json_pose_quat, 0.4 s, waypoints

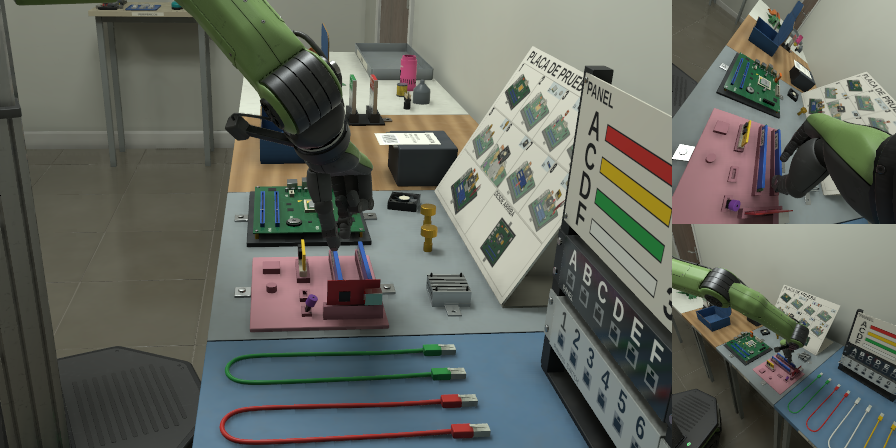R 264 -666 897, 7 -12 -99, 72 69 -3, 12, tips 15 27 124, 15 66 126, 7 43 74, -10 40 66. Base. Camera -118 -1432 1273, 41 83 -39, 90 -43 2
{"arm": {"position": [0.264, -0.666, 0.897], "rotation": [0.055, 0.392, 0.917, -0.041], "gripper": 0.012, "thumb": [0.015, 0.027, 0.124], "index": [0.015, 0.066, 0.126], "middle": [0.007, 0.043, 0.074], "ring": [-0.010, 0.040, 0.066]}, "base": [0.000, 0.000, 0.000]}

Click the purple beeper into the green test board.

{"arm": {"position": [0.215, -0.688, 0.925], "rotation": [0.086, 0.311, 0.946, -0.033], "thumb": [0.015, 0.028, 0.124], "ring": [-0.010, 0.040, 0.065]}}
